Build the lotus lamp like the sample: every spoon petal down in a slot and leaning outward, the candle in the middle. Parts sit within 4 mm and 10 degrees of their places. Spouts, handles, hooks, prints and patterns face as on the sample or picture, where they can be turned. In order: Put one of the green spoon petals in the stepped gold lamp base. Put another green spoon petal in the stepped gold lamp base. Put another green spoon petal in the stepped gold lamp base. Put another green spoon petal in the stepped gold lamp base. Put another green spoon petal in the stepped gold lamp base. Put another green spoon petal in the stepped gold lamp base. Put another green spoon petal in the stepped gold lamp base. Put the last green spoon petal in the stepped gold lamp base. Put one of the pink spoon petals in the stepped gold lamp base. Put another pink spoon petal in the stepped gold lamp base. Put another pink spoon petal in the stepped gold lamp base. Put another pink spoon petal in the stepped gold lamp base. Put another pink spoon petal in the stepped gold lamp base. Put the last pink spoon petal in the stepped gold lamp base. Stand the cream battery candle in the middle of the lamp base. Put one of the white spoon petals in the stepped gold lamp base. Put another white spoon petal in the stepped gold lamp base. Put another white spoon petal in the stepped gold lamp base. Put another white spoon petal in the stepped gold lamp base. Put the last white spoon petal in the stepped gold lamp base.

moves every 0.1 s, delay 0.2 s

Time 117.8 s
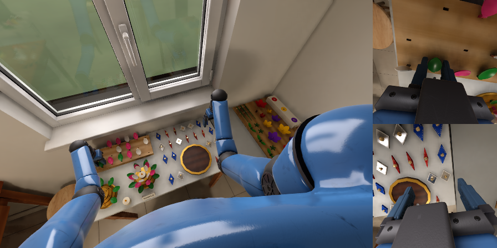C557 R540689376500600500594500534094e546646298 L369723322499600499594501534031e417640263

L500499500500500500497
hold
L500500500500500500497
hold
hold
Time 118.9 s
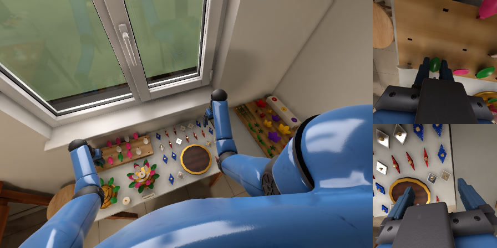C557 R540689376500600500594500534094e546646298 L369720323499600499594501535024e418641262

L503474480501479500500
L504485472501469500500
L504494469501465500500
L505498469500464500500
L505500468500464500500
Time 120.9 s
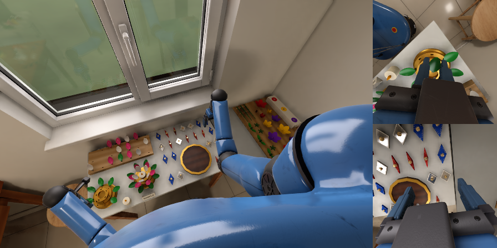C557 R540689376500600500594500534094e545646298 L379710264496600495411499545024e448654224

L500508500
hold
L500500500
hold
hold
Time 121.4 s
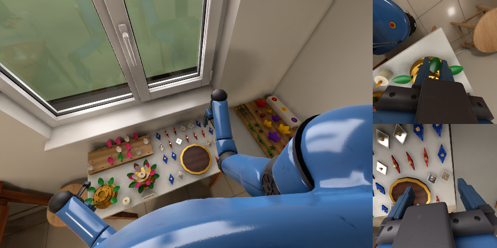C557 R540689376500600500594500534094e546646298 L379717261497600495406499535024e450654223

L500503500498499500500
L499507500496499500500
L499508500
L500508500499500499500
L501509500
L500507500
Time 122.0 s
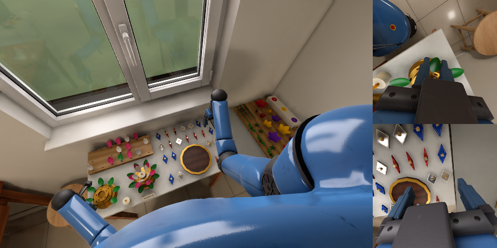C557 R540689376500600500594500534094e546646298 L379720261497600491406500534024e448654224

L500504500
hold
hold
hold
L500499500500500500513
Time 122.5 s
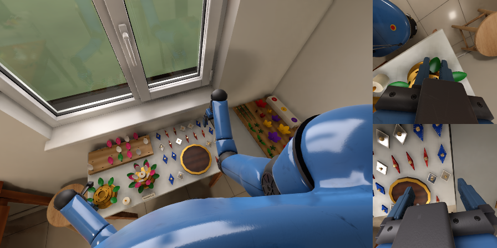C557 R540689376500600500594500534094e546646298 L379723261498600491406501534024e448654224

hold
hold
hold
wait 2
L500496500500501500500
L501488502500502500500
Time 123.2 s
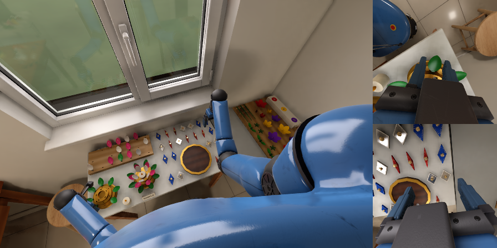C557 R540689376500600500594500534094e546646298 L379723261498600491406501534037e448654224

L503482510500510500500
L505481522500522501500
L507485530500530501500
L508492533499532500500
L508496534500533500500
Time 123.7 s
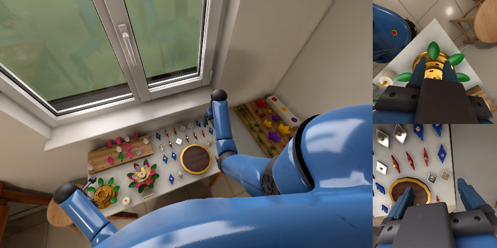C557 R540689376500600500594500534094e546646298 L381715270494600492420500561037e447654225

L507497534500533499500
L508497534500533499500
L508497534501534500500
L509497534501534500500
L508496534500533500500
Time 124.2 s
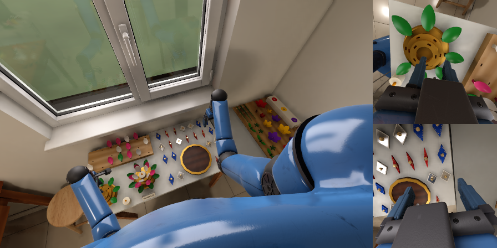C557 R540689376500600500594500534094e546646298 L385713287491599496467501594037e443654229

L508496534500533500500
L509497534501533499500
L509497535501533499500
L509497534500533500500
L509497533500533500500
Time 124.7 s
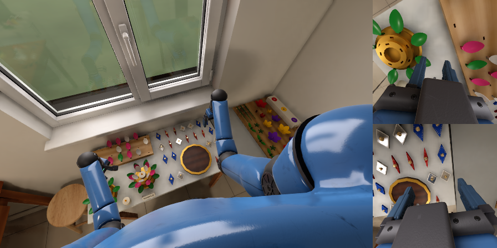C557 R540689376500600500594500534094e546646298 L390711308491600503536500593037e438653239

L509497534501534500500
L509496534501534500500
L509497533500533500500
L507499528500528500500
L505502519500519500500
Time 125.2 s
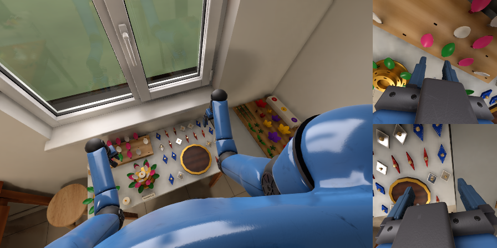C557 R540689376500600500594500534094e546646298 L395710327495600508585500552037e434649251

L503502510500510500500
L502501503501504500500
hold
hold
hold
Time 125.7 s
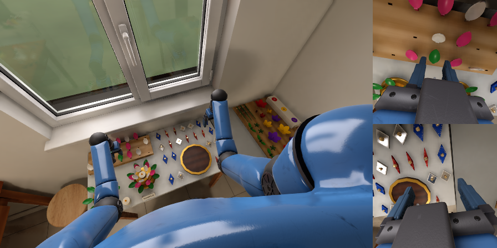C557 R540689376500600500594500534094e546646298 L397711332496599509594500535037e433648255

L500507500
L500514501499500499500
L500519501
L499521500500500500497
L500519499
